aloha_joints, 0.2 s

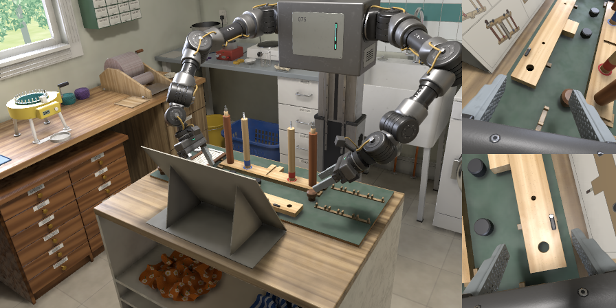R joints 87 17 -131 51 -27 42 -124, 670 -176 85, -1 50 -87, 100 1 0, 80. L joints 85 47 -124 80 -5 29 -118, 619 257 126, 26 -75 -61, -96 -26 -9, 80. Torso joints 881. Base. Camera 1664 754 826, -69 -56 -46, -59 80 -8
[1.488, 0.818, -2.167, 1.400, -0.082, 0.511, -2.055, 0.72, 1.518, 0.301, -2.289, 0.897, -0.466, 0.735, -2.156, 0.72, 0.881, 0.000, 0.000, 0.000]

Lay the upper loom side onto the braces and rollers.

[1.532, 0.639, -2.225, 1.272, -0.209, 0.549, -2.058, 0.72, 1.516, 0.296, -2.292, 0.885, -0.466, 0.744, -2.157, 0.72, 0.881, 0.000, 0.000, 0.000]
